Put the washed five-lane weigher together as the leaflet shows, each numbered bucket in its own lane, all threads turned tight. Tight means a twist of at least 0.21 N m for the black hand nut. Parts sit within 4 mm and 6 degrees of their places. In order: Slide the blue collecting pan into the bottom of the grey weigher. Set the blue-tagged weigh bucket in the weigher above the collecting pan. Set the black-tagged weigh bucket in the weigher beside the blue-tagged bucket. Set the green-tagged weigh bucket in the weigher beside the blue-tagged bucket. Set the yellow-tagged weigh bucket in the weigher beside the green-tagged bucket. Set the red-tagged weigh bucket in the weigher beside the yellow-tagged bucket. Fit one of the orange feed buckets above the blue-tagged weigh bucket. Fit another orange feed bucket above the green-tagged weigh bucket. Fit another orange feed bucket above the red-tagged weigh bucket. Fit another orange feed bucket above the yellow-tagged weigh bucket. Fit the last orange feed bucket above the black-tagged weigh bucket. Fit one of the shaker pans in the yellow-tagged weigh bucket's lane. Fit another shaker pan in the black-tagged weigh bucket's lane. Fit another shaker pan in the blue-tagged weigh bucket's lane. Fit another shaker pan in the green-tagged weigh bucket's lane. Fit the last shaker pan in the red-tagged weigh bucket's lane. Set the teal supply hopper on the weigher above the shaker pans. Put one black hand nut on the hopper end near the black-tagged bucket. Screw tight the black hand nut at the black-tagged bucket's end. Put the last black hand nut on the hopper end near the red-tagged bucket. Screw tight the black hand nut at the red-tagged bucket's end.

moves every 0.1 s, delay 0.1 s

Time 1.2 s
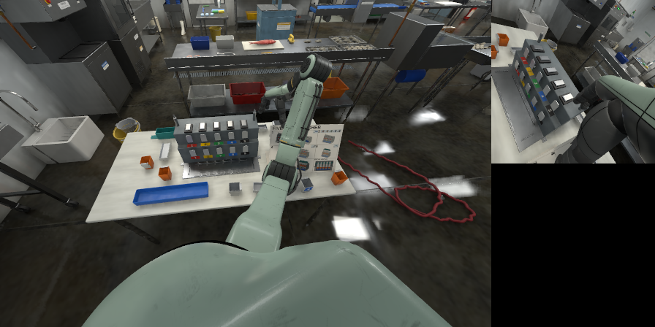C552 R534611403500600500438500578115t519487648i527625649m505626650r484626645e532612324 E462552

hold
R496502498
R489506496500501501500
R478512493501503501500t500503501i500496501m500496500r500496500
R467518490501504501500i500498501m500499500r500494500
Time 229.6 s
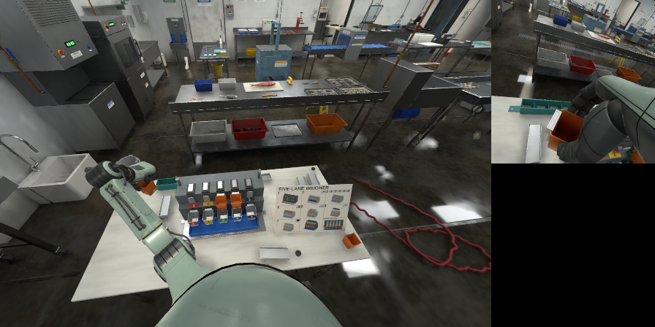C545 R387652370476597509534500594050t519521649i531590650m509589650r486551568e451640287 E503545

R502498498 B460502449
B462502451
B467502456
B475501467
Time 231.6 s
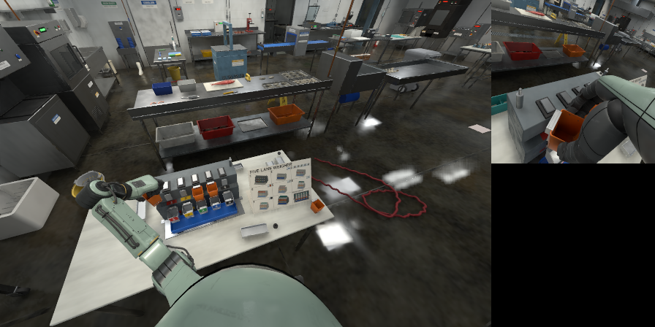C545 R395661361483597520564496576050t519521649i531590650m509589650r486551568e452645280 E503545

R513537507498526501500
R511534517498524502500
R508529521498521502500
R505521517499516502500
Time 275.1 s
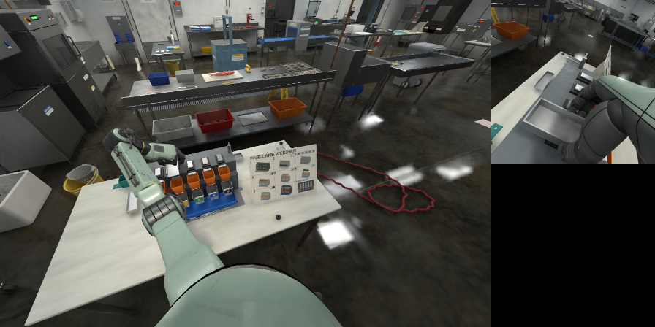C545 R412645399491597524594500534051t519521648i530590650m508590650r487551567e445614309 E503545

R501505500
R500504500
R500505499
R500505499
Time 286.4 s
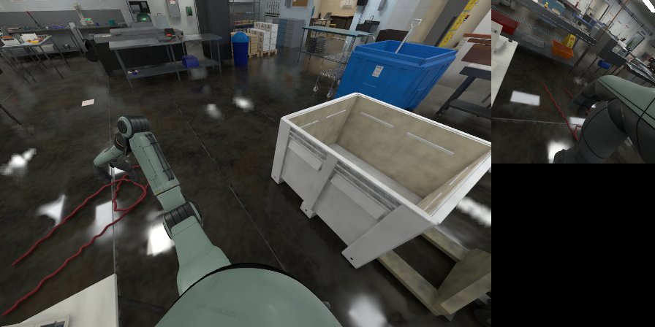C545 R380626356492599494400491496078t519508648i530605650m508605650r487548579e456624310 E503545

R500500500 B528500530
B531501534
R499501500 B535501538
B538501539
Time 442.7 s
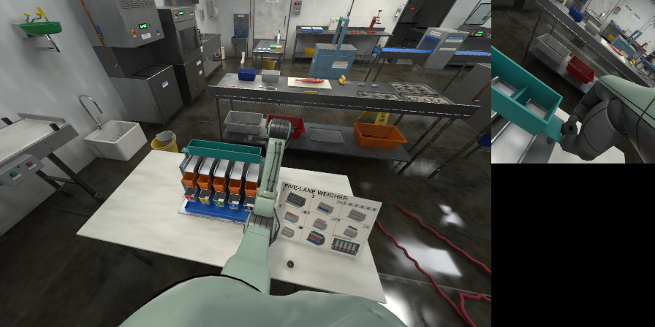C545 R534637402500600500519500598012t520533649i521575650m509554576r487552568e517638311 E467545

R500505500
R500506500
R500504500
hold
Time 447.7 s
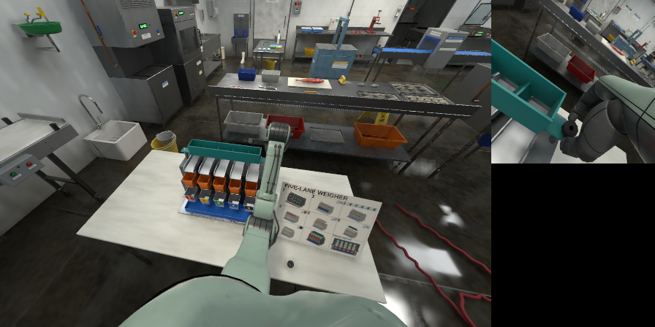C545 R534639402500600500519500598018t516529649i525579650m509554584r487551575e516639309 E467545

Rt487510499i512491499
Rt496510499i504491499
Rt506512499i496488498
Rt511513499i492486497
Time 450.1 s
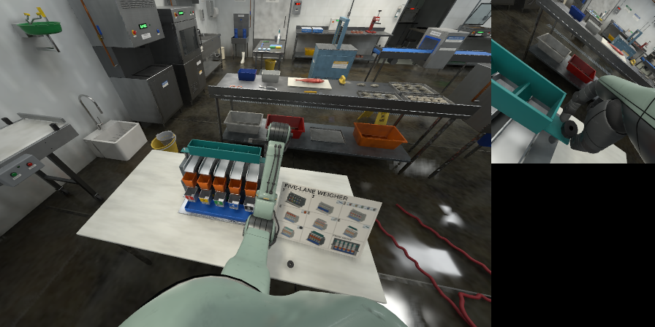C545 R534639402500600500519500598001t503541648i538568650m509554584r487551575e516639309 E467545

Rt512508500i494490497
Rt512507499i494490496
Rt513507499i493491496
Rt513508498i492490495
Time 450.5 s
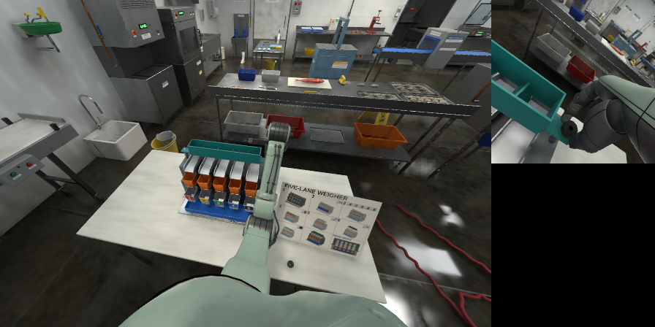C545 R534639402500600500519500598003t505540649i535569651m509554584r487551575e516639309 E467545

Rt514509497i492490495
Rt515511497i493489495
Rt514512496i494488495
Rt513514496i496487495
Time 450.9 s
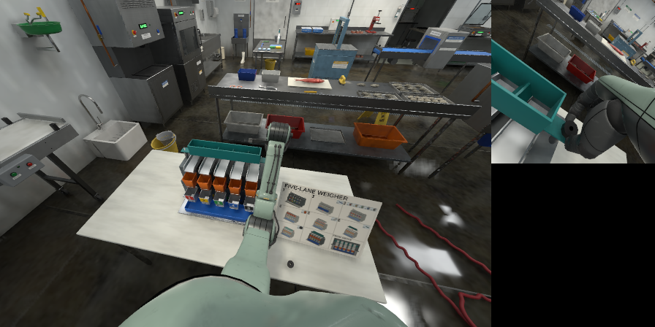C545 R534639402500600500519500598012t514534649i525575650m509554584r487551575e516639309 E467545

Ri498486496
Rt503498500i498501500
Rt500496500i499504500
Rt497496500i502503500
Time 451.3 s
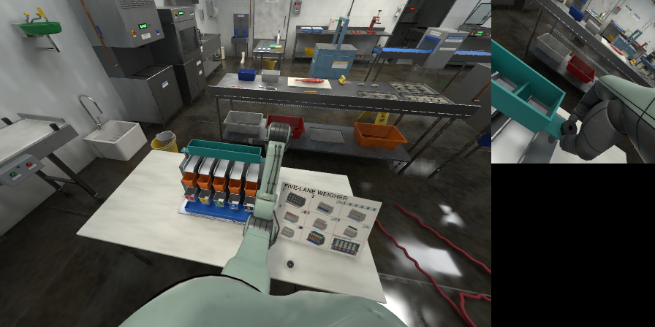C545 R534640402500600500519500598016t520531649i521578651m509554584r487551575e516639309 E467545

Rt492499500i508500500
Rt486504500i514496500
Rt483508500i515492500
Rt488509499i510491499
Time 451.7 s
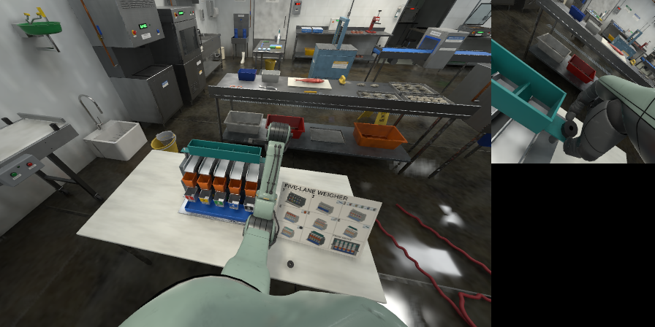C545 R534639402500600500519500598013t506533649i535576651m509554584r487551575e516639309 E467545

Rt498510499i502490498
Rt508513499i495488497
Rt511513499i492486496
Rt512508500i493490497
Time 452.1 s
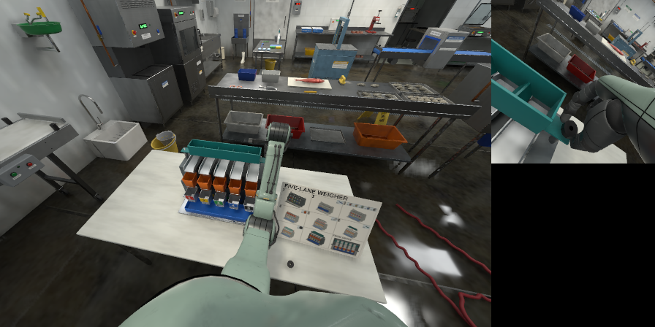C545 R534640402500600500519500598001t503541649i537568650m509554584r487551575e516639309 E467545

Rt512507500
Rt513508499i494490496
Rt513509498i494490496
Rt513509497i493490495
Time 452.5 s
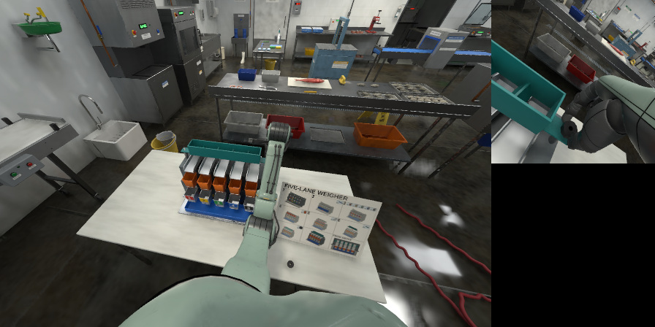C545 R534639402500600500519500598006t508538649i533571651m509554584r487551575e516639309 E467545

Rt513510496i492489495
Rt513512496i493488495
Rt511513496i494487495
Rt509514496i497487496
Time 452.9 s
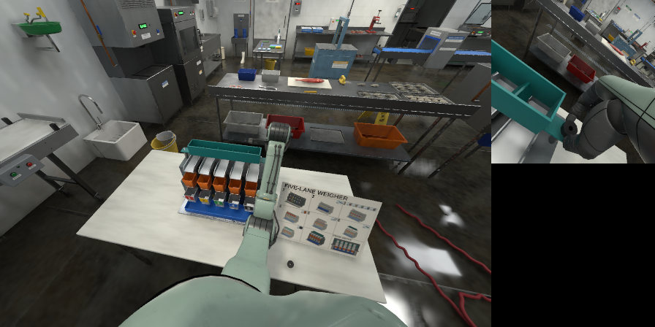C545 R534640402500600500519500598011t517534649i523575650m509554584r487551575e516639309 E467545

Rt502499500i497501500
Rt501496500i500504500
Rt500495500i501504500
Rt495497499i505502499
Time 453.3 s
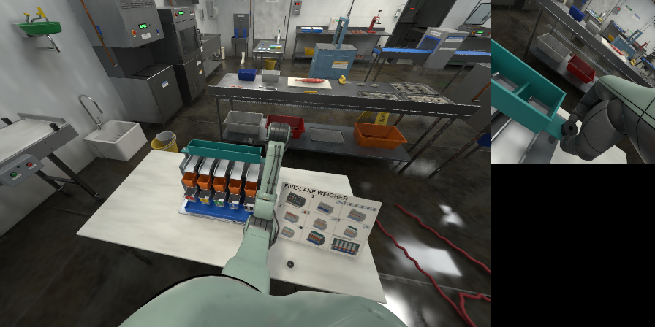C545 R534640402500600500519500598016t519531649i521578650m509554584r487551575e516639309 E467545

R500500500t488502500i511498500
Rt483507500i515494500
Rt485509500i513492500
Rt494510499i506491499
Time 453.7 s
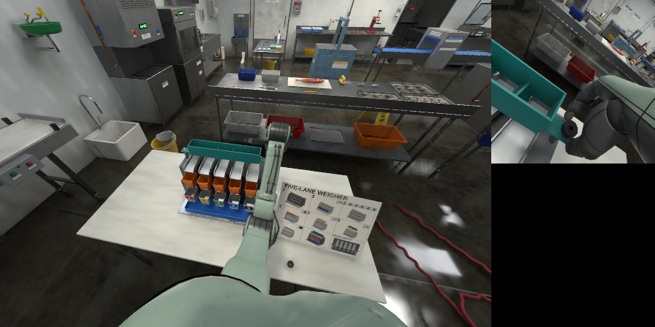C545 R534640402500600500519500598010t503535649i537574650m509554584r487551575e516639309 E467545

Rt505512499i498489498
Rt511513499i493486497
Rt512508500i493489497
Rt511507500
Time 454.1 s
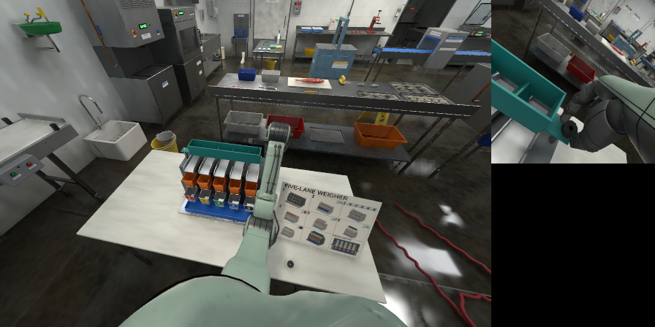C545 R534640402500600500519500598000t504542649i537568650m509554584r487551575e516639309 E467545

Rt512507499i494491496
Rt513508498i493491495
Rt513508498i492491495
Rt514509497i492490495
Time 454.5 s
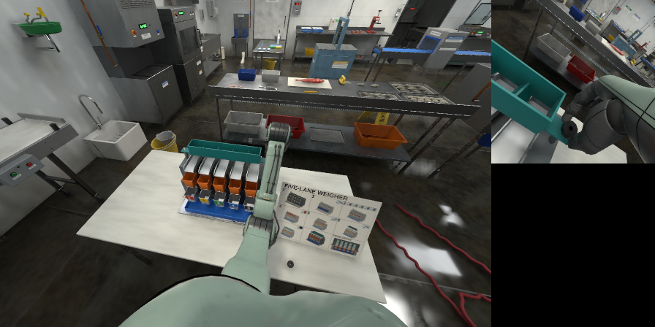C545 R534640402500600500519500598005t507538649i533571650m509554584r487551575e516639309 E467545

Rt514511497i493489496
Rt513512496i494488495
Rt512514496i496487496
Rt505500500i496500500
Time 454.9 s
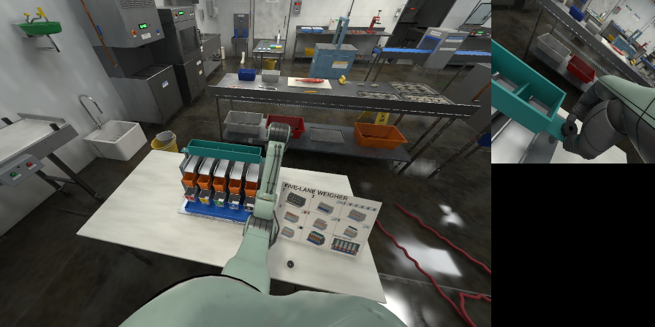C545 R534640402500600500519500598012t516533649i523575650m509554584r487551575e516639309 E467545

Rt503498500i499502500
Rt501496499i500504499
Rt498497499i503502499
Rt491500500i509500500
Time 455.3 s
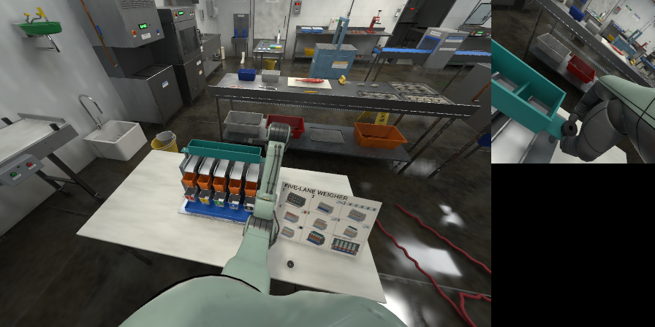C545 R534640402500600500519500598017t519530649i521579650m509554584r487551575e516639309 E467545

Rt485505500i514495500
Rt484509500i515492500
Rt491510500i509491500
Rt500511500i500490499
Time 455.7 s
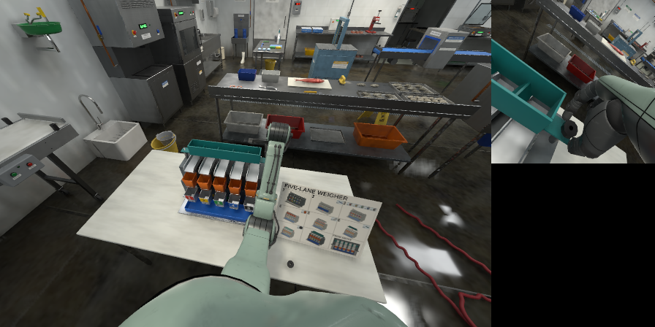C545 R534640402500600500519500598010t502535649i538573650m509554584r487551575e516639309 E467545

Rt509513499i494487497
Rt511513499i492486496
Rt512508499i493489496
Rt512507499i493490496
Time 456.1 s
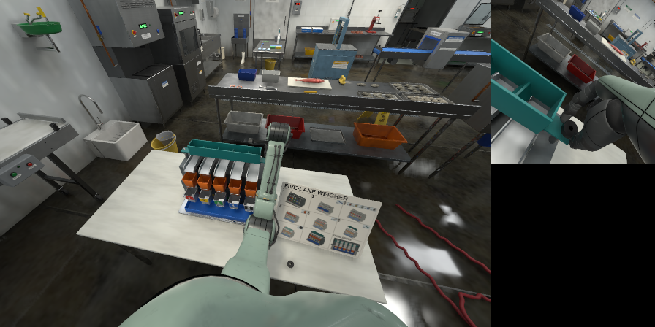C545 R534640402500600500519500598002t504541649i536569651m509554584r487551575e516639309 E467545

Rt513508498i493490495
Rt514508498i493490495
Rt515510497i493490495
Rt515511497i493489495
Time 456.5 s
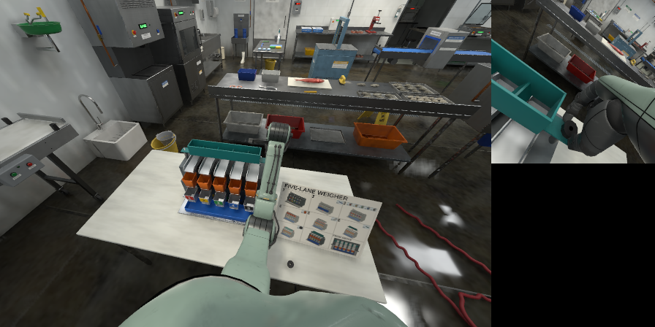C545 R534640402500600500519500598008t508537649i532572651m509554584r487551575e516639309 E467545

Rt513512496i493487495
Rt511513496i494486495
Rt509514496i497486496
Rt502499500i498501500
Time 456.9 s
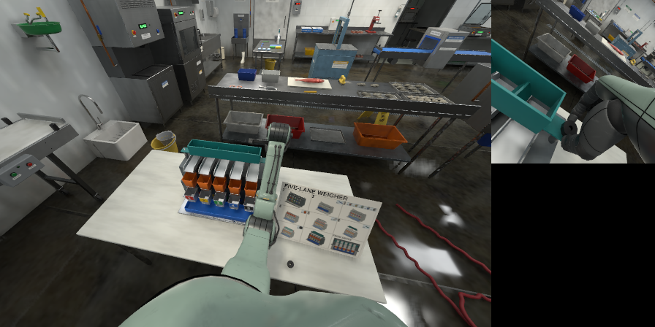C545 R534640402500600500519500598012t519534649i522575650m509554584r487551575e516639309 E467545

Rt500496500i500504500
Rt498495500i501504500
Rt493498500i507501500
R500500500t486503500i512497500
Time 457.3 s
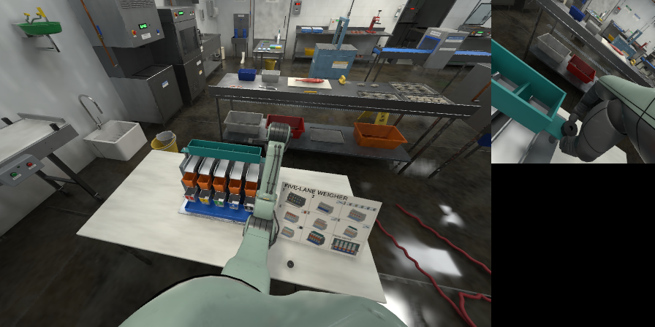C545 R534640402500600500519500598018t519530649i522579650m509554584r487551575e516639309 E467545

Rt483508500i515493500
Rt488510499i512491499
Rt496510500i504491499
Rt506512499i497488497
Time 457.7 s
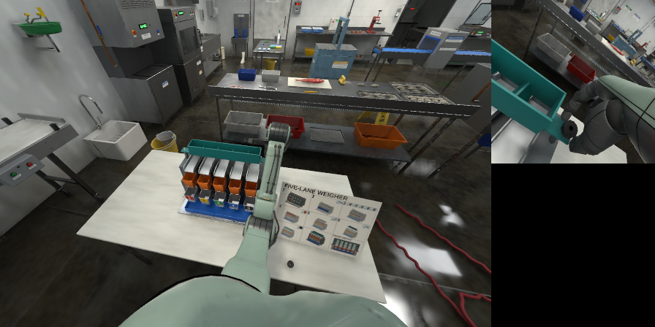C545 R534640402500600500519500598006t502537649i538571650m509554584r487551575e516639309 E467545

Rt510513499i492487497
Rt512508499i493490497
hold
Rt512507499i494491496
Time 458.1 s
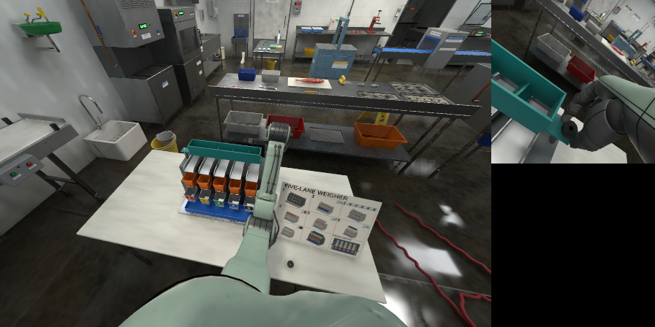C545 R534640402500600500519500598002t505541649i535568650m509554584r487551575e516639309 E467545

Rt513508498i494491495
Rt513509497i493491495
Rt514510497i493490496
Rt513511497i493489496
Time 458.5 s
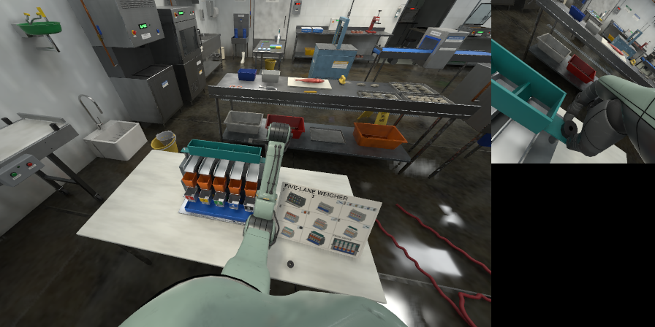C545 R534640402500600500519500598008t510537649i530572650m509554584r487551575e516639309 E467545

Rt512513496i494488496
Rt511514496
Rt504499499i497501499
Rt502497500i499504500
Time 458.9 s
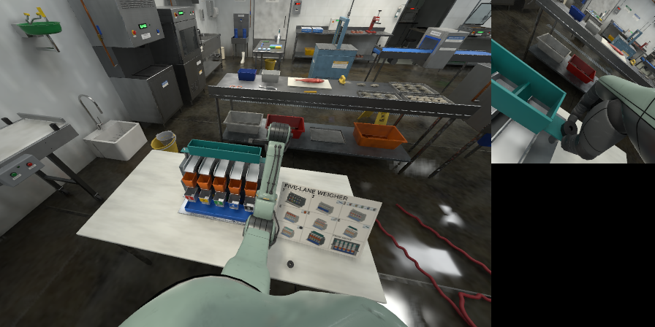C545 R534640402500600500519500598012t518533649i522575650m509554584r487551575e516639309 E467545

Rt501496500i500504500
Rt497498500i504502500
Rt489501500i510499500
Rt484506500i515495500
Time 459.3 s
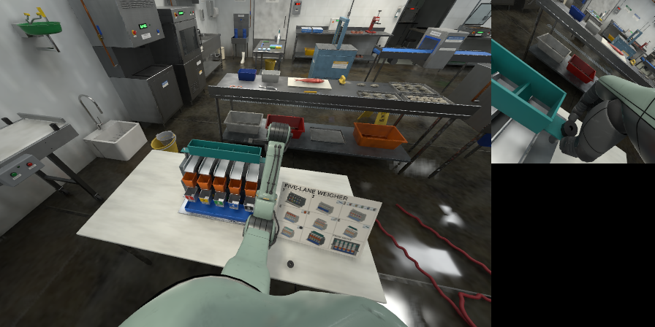C545 R534640402500600500519500598018t518530649i524579650m509554584r487551575e516639309 E467545

Rt484509500i514492500
Rt492509499i507491499
Rt502511499i498489498
Rt510513499i493487497
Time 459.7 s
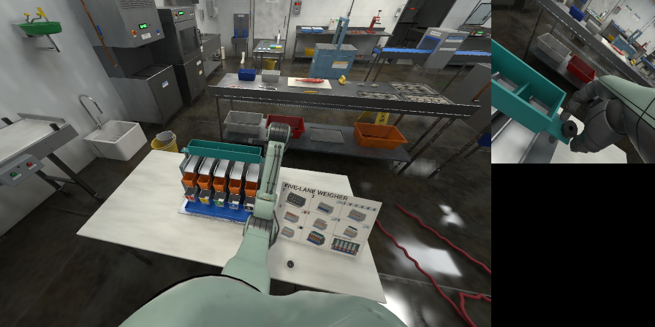C545 R534640402500600500519500598004t501539649i539570650m509554584r487551575e516639309 E467545

Rt511512499i492487496
Rt512508500i494490497
Rt512507499i494490496
Rt513507499i494491496
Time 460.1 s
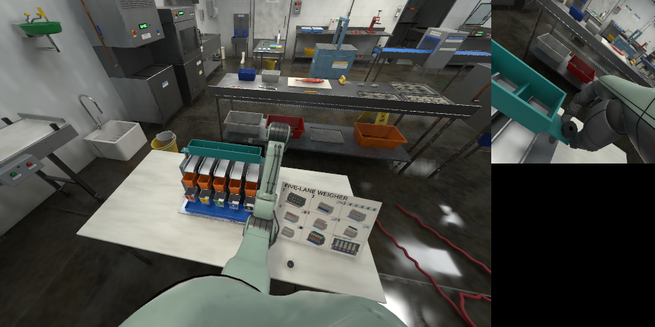C545 R534640402500600500519500598002t504541649i535569651m509554584r487551575e516639309 E467545

Rt514508498i493490495
Rt515509497i493490495
Rt515511496i493489495
Rt514512496i493488495
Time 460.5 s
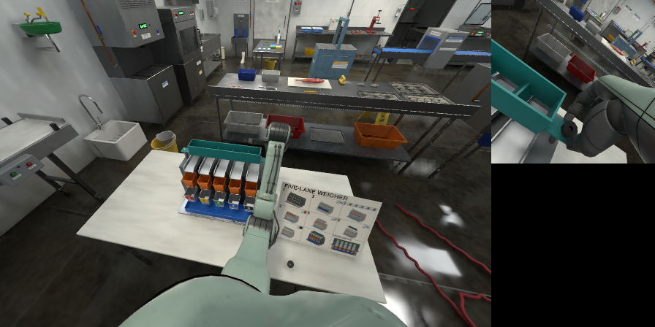C545 R534640402500600500519500598009t510536649i529573650m509554584r487551575e516639309 E467545

Rt513514496
hold
Rt503498500i499501500
Rt500496500i499504500
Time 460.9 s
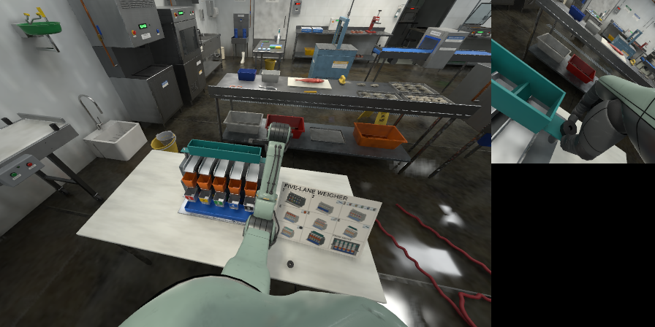C545 R534640402500600500519500598013t520533649i521576650m509554584r487551575e516639309 E467545

Rt498496500i502503500
R499500500t492499500i507501500
Rt486504500i514496500
Rt483508500i515492500
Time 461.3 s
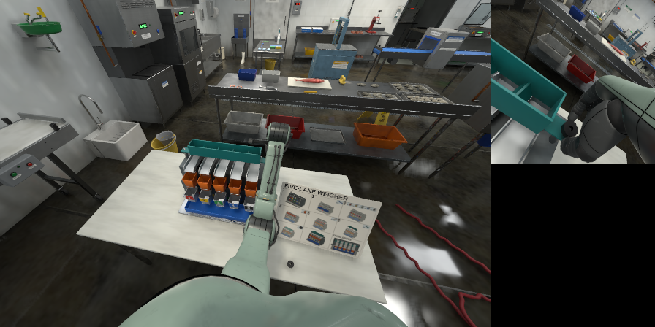C545 R534640402500600500519500598018t515529649i526579650m509554584r487551575e516639309 E467545

Rt489510499i511491499
Rt498511499i502490498
Rt508512499i495488497
Rt511513499i492486496
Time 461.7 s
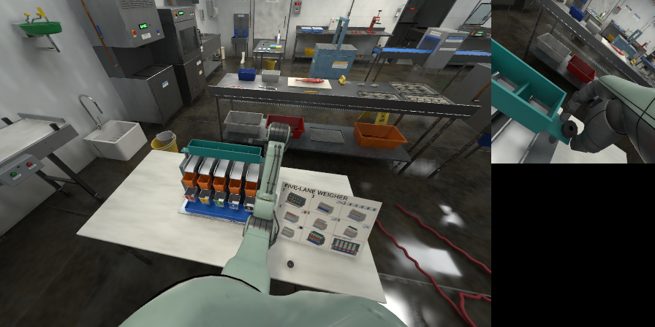C545 R534640402500600500519500598002t502540648i538568649m509554584r487551575e516639309 E467545

Rt512508500i493490497
Rt512507500
Rt513508499i493491496
Rt513509498i493490496
